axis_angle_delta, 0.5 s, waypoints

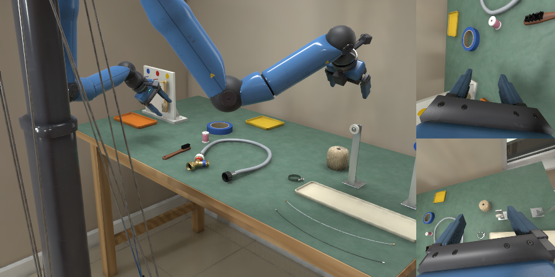R 602 -481 337, 68 21 -70, 12 -98 -18, 94. L 470 269 138, 66 -13 -74, -74 -2 -67, 60. Base. Camera -590 -1169 666, 63 69 -35, 74 -67 0

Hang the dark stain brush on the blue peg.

right position: 0.0 0.0 0.0
left position: -5.5 -8.5 -1.9; rotation: 0.58 0.20 -0.79 37.2
base: 0.0 0.0 0.0
